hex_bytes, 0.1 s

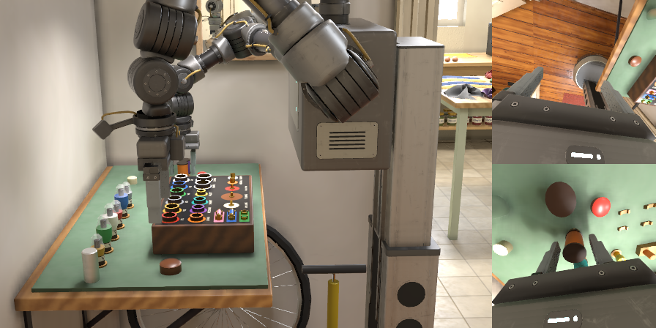R -206 590 1920, 1 100 0, 100 -1 0, 56. L -151 370 1022, 0 100 0, -1 0 100, 110. Base. Camera 644, 0 29 96, 100 2 0

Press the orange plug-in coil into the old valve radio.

7FC7F98368008008007EA800800800800800800000800800800
